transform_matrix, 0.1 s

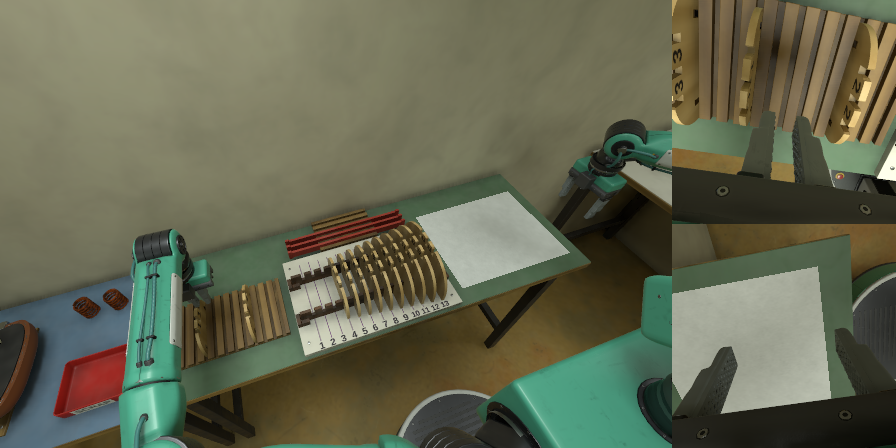R 493 -410 981, 0 0 -100, -100 1 0, 82. L 563 628 961, 0 0 -100, -1 -100 0, 16. Base. Camera 106 392 1646, 63 -17 -76, -31 -95 -5
right matrix: -0.010 -1.000 -0.003 0.493 -1.000 0.010 0.000 -0.410 0.000 0.003 -1.000 0.981; gripper: 0.082
left matrix: 1.000 -0.013 -0.004 0.563 -0.013 -1.000 -0.005 0.628 -0.004 0.005 -1.000 0.961; gripper: 0.016
base: 0.000 0.000 0.000

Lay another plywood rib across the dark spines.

right matrix: -0.010 -1.000 -0.004 0.493 -1.000 0.010 0.000 -0.411 0.000 0.004 -1.000 0.981
left matrix: 1.000 -0.012 -0.002 0.566 -0.012 -1.000 0.002 0.684 -0.002 -0.002 -1.000 0.952
